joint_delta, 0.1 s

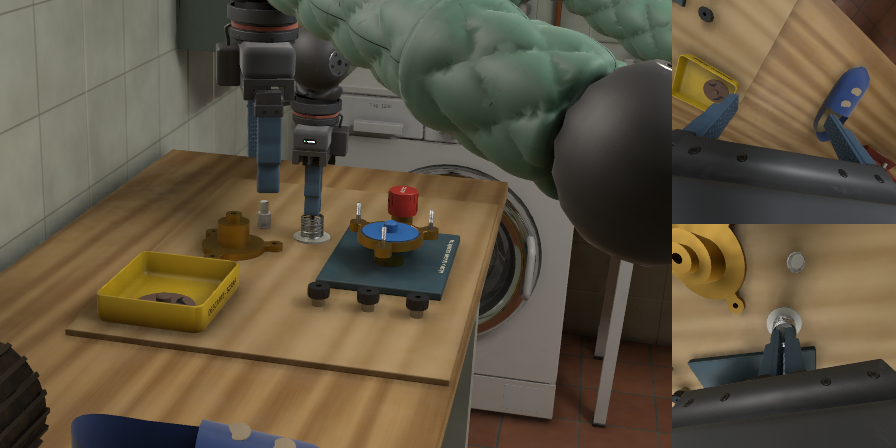R joints -40 111 35 115 101 -77 -129, 657 -486 58, 0 0 -100, -25 -97 0, 5. L joints 107 21 -87 92 -74 98 -108, 764 -57 248, 0 0 -100, 0 100 0, 110. Torso joints 563. Camera 854 987 553, -15 -93 -33, -99 14 4

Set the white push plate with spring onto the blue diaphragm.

R502500500499501498499495
